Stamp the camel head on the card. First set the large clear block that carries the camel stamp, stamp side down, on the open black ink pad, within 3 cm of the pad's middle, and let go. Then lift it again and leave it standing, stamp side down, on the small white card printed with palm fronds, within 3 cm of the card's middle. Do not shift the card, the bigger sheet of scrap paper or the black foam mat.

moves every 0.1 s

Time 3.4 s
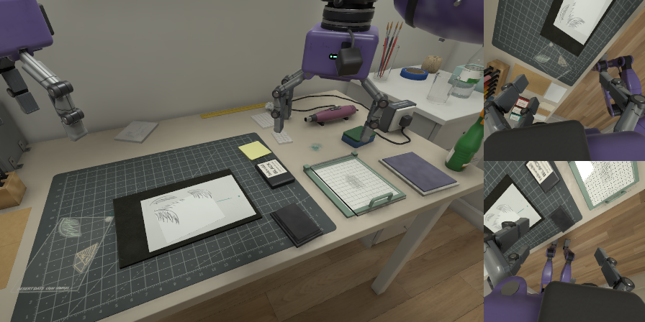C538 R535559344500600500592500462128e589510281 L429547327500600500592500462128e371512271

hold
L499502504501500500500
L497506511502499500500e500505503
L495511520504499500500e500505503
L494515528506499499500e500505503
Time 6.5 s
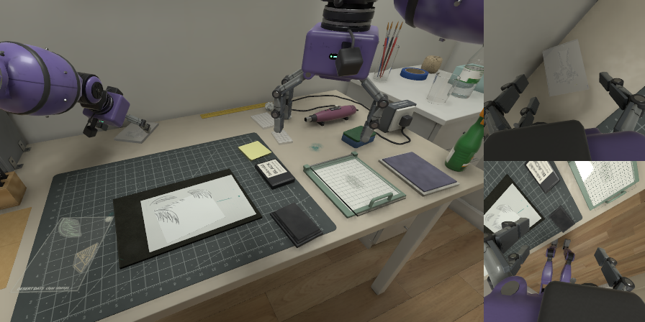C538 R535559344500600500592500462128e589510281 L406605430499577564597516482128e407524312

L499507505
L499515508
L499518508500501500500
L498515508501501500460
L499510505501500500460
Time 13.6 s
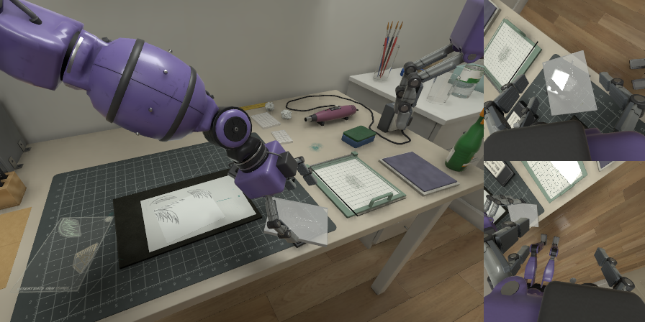C538 R578549330500600500592500462128e613508257 L531604338560580496473515405128e426510317

L500500500
R500500500
L500501500
L500504500
L500508500500500501460
L500508500499500501460
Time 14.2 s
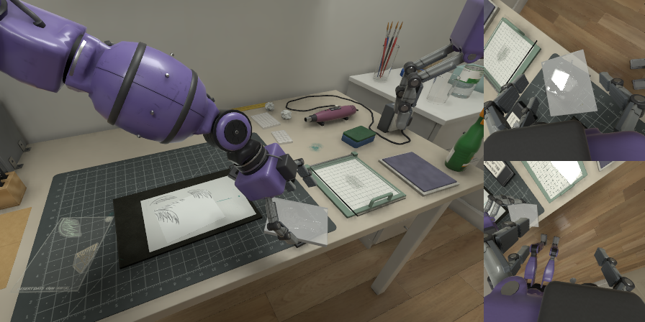C538 R578549331500600500592500462128e614508257 L531606338560580496473515405128e427511318

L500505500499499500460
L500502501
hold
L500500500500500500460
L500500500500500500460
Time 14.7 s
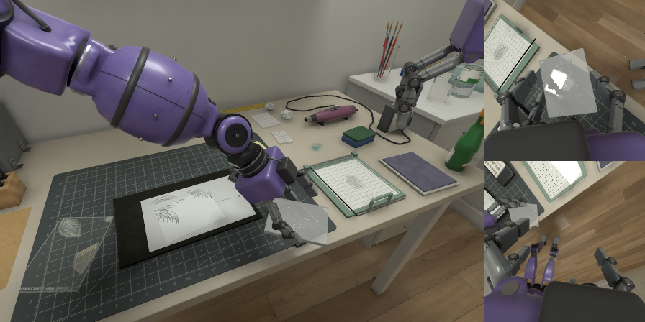C538 R578549331500600500592500462128e613508257 L531608339560580495474514405101e427512318

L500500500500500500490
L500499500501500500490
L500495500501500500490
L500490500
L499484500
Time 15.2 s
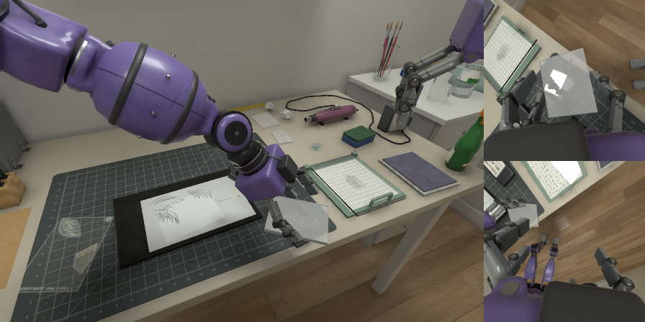C538 R578549330500600500592500462128e613508257 L531606339560580496474515405101e427510317

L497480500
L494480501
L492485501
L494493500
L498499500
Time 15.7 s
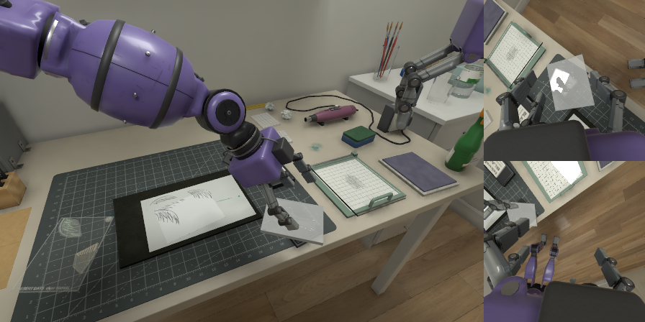C538 R578549331500600500592500462128e614508257 L528597339560580496474515405102e422508315

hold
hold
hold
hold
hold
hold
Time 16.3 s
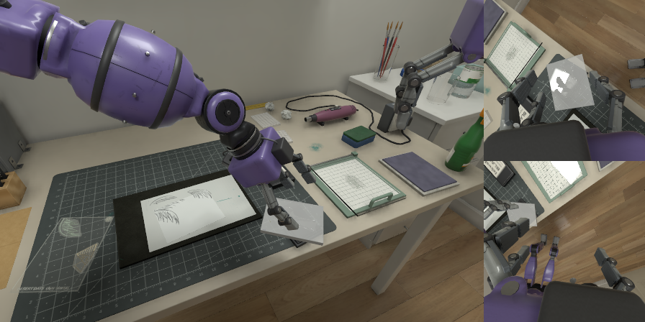C538 R578549331500600500592500462128e613508257 L528597339560580496474515405095e422508315

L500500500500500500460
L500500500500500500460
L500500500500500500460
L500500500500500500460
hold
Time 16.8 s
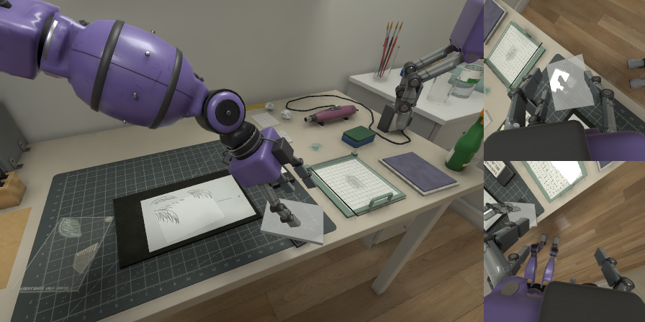C538 R578549331500600500592500462128e613508257 L528597339560580496474515405073e422508315

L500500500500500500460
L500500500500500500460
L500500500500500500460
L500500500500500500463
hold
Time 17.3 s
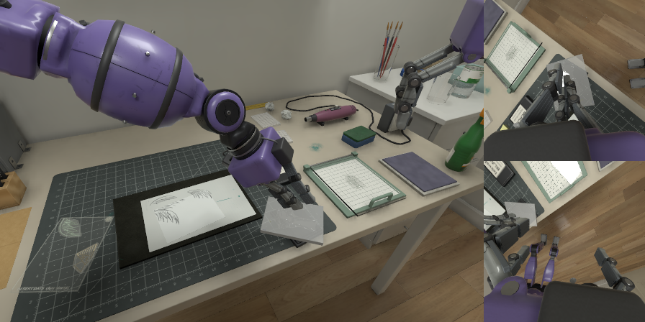C538 R578549330500600500592500462128e613508257 L528597339560580496474515405000e422508315

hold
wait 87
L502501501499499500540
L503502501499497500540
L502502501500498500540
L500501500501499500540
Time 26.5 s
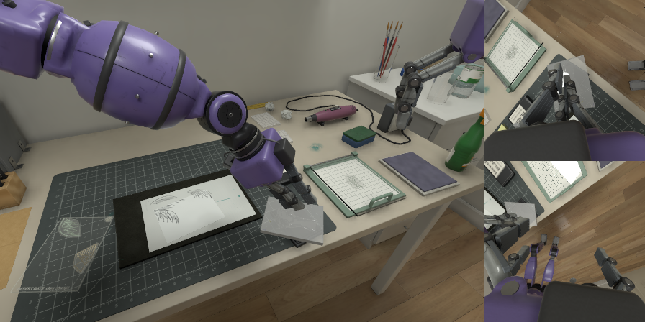C538 R578549330500600500592500462128e613508257 L529598339560580497476514404005e423507315

L499500500500500500540
L500499500500500500540
L500500500500500500540
L500500500500500500540
L500500500500500500540
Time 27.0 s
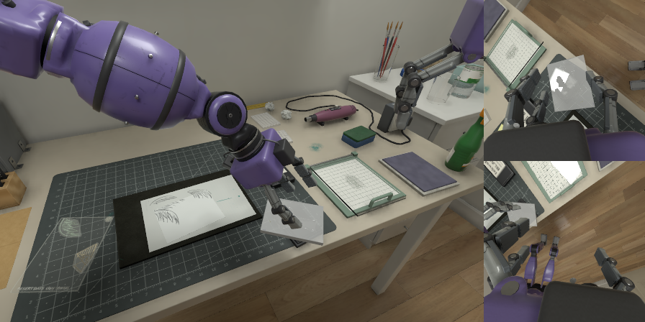C538 R578549331500600500592500462128e613508257 L529598339560580497476514404097e423507315

L500500500500500500531
hold
hold
hold
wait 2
L500505500
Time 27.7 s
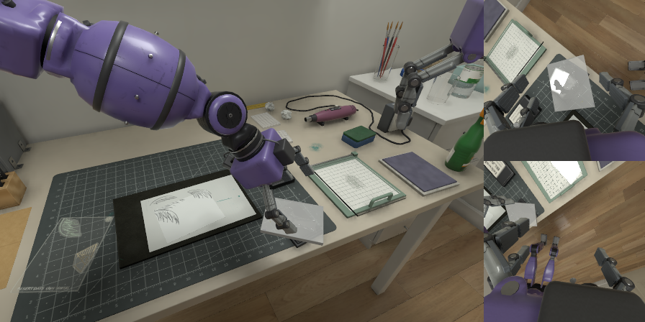C538 R578549331500600500592500462128e613508257 L529598339560580497476514404128e423507315

L500511500
L500518500
L500523500500500500460
L500518500500500500460
L500509501501500500460
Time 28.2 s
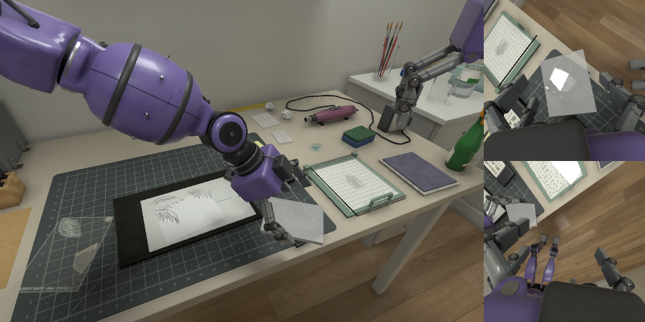C538 R578549330500600500592500462128e613508257 L529607339560580497476514404128e425511317

hold
L500500499500500500460
L500500500500500500472
L500500500500500500490
L500500500500500500490
L500499500500500500490
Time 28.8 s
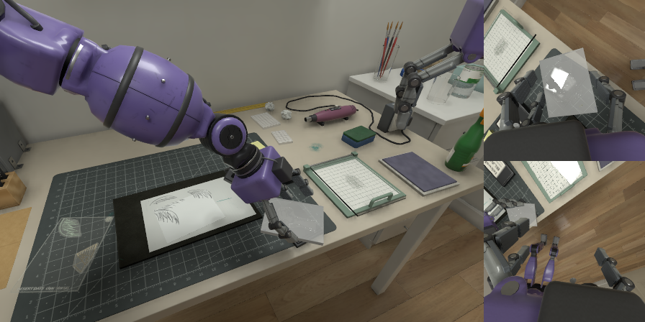C538 R578549330500600500592500462128e613508257 L529608339560580497476514404101e426511317

L500495500
L499490500
L498484500
L497480501
L495480501
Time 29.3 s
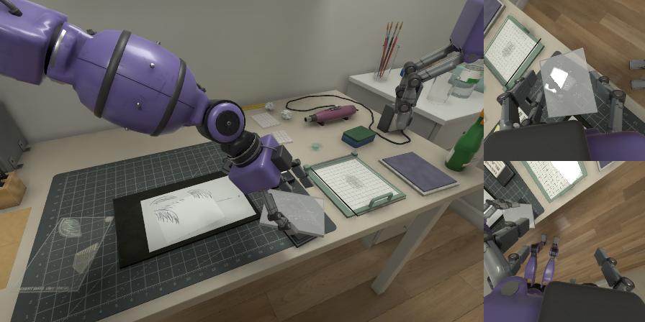C538 R578549330500600500592500462128e613508257 L528600339560580498476515404101e423509316

L492484501
L494492500
L498498500
hold
hold
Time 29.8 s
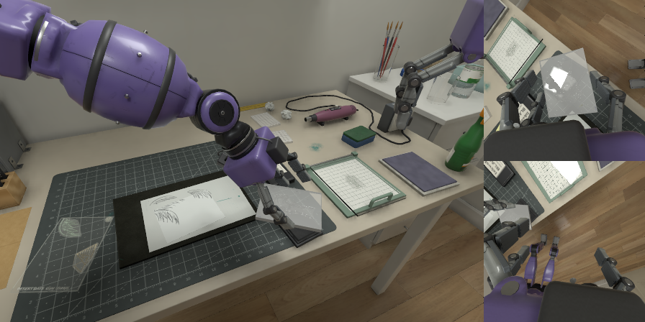C538 R578549330500600500592500462128e613508257 L526597339560580497476515404101e420508314

L489499502
L476499503
L463499504
L455500506
L452500506
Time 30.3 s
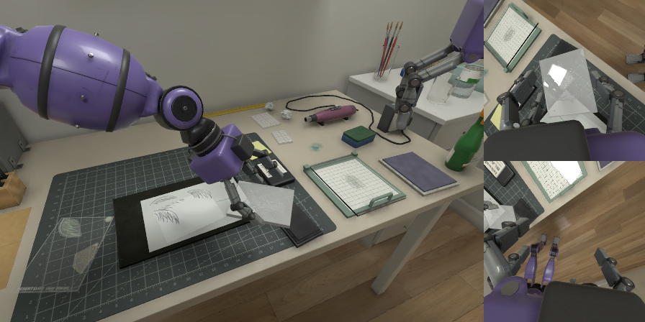C538 R578549330500600500592500462128e614508257 L508597342560580498476515404101e406510309

L452500506
L452500506
L452500507
L452501507
L453503506
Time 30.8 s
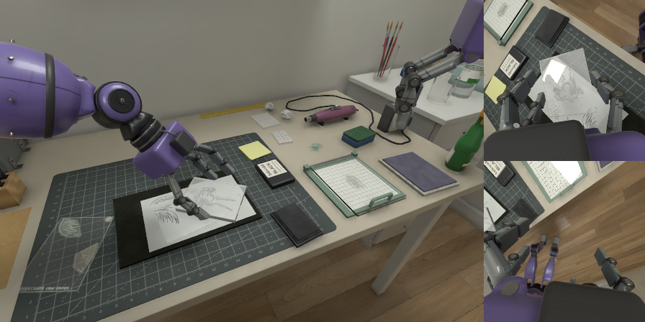C538 R578549331500600500592500462128e614508257 L481597345560580498476515404101e387515296

L460509505
L470516504
L481521503
L490521502
L496516501
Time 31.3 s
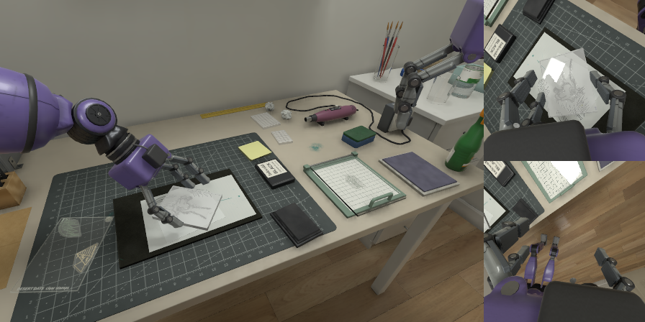C538 R578549330500600500592500462128e614508257 L469607346560580497476514404101e383518292

L499512500
L500509500
L500505500
hold
L500500500
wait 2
L500500500500500500520
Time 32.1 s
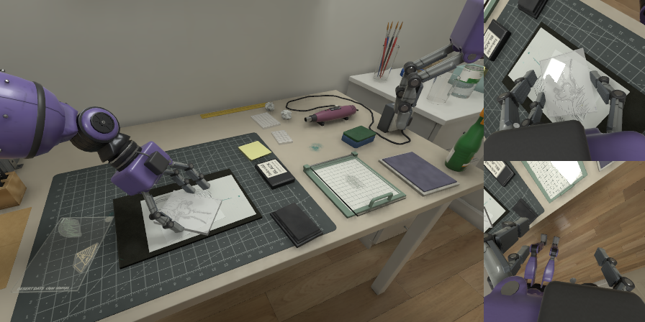C538 R578549330500600500592500462128e613508257 L469610347560580497476515404101e384518293

L500499500500500500527
hold
hold
hold
L500499500
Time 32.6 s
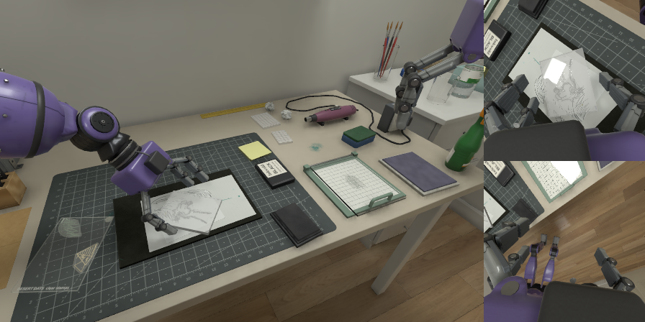C538 R578549330500600500592500462128e614508257 L469610347560580497476515404128e384518293

L500491500
L500480500
L496470499
L492464497
L486461494500500500500
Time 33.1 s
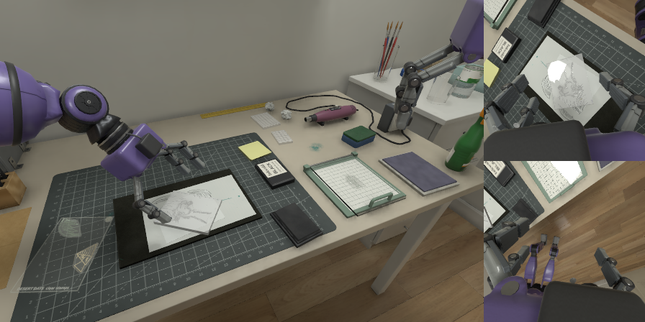C538 R578549331500600500592500462128e613508257 L467597346560580498476515404128e379519287

L480463491
L479469490e483507476
L480476491
L485483493
L490489496
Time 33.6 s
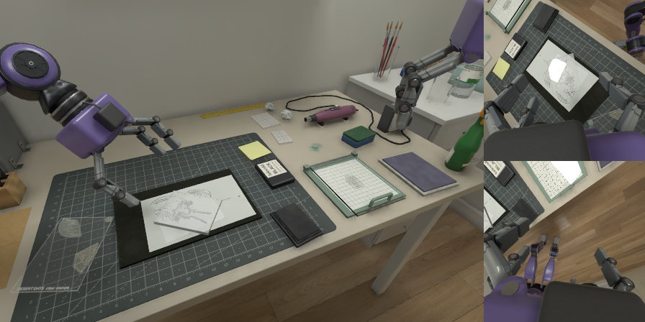C538 R578549331500600500592500462128e614508257 L457582341560580498477515404128e370523275

L495495498
hold
hold
hold
hold
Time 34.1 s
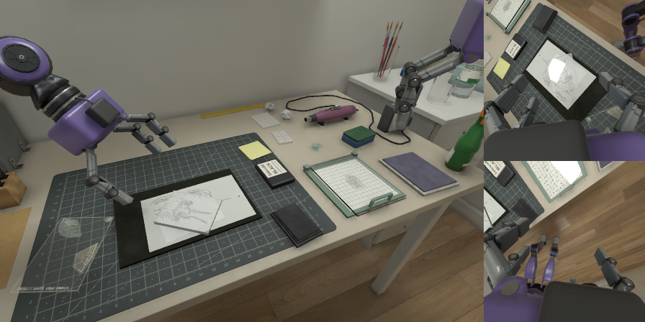C538 R578549331500600500592500462128e613508257 L455580341560580498476515404128e369524274

hold
hold
hold
hold
hold
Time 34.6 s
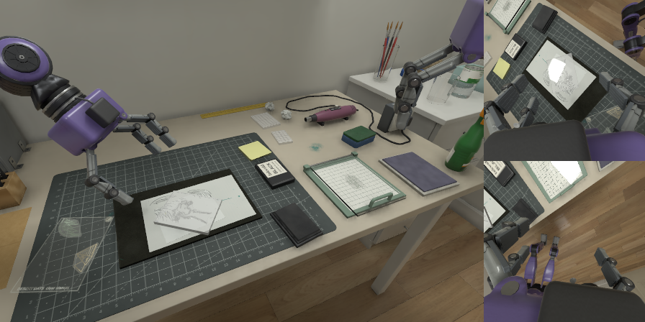C538 R578549331500600500592500462128e613508257 L455580341560580498476515404128e369524274

done
